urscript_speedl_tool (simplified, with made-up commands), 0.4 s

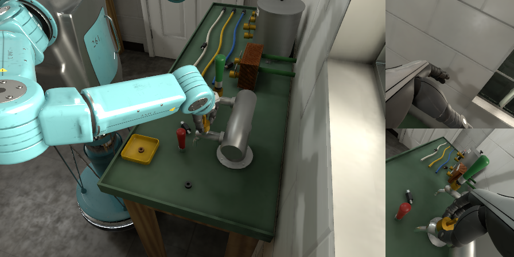R 22 507 481, 0 100 -1, 46 1 89, 21, tips 15 28 124, 24 65 125, 6 64 125. L 60 153 741, 33 35 -88, -94 1 -35, 96, tips 15 12 123, 21 -106 124, 4 -106 125. Base. Camera 704, -1 74 68, 100 2 0

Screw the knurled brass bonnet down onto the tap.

right: speedl(in_tool([0.001, -0.001, 0.001, 0.01, 0.02, 1.35]), a=5)
right: rq_move(238)
right: set_thumb([0.000, 0.000, 0.000])
right: set_index([0.000, 0.000, 0.000])
right: set_middle([0.000, 0.000, 0.000])
left: speedl(in_tool([0.000, 0.000, 0.000, 0.00, 0.00, 0.00]), a=5)
left: rq_move(0)
left: set_thumb([0.000, 0.000, 0.000])
left: set_index([0.000, 0.000, 0.000])
left: set_middle([0.000, 0.000, 0.000])
set_base([0.000, 0.000, 0.000])
